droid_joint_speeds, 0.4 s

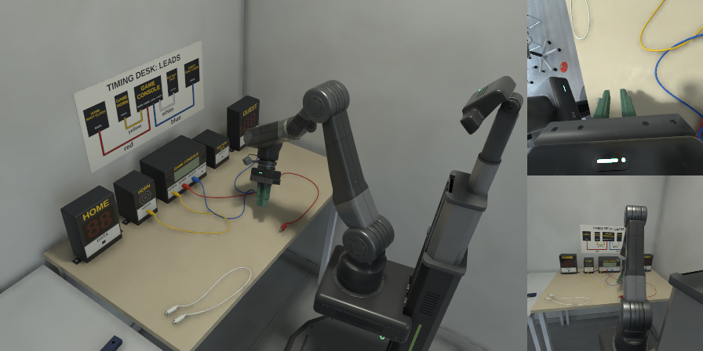R joints 21 37 88 28 78 -95, 449 -103 86, -13 54 -83, 86 -36 -37, 18. Torso joints 370. Base. Camera 11 1055 1131, 28 -75 -60, -92 -38 4

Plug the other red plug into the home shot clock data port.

[-0.02, -0.07, 0.27, -0.29, 0.09, -0.37, 0.84, 0.000, 0.000, 0.000, 0.000]
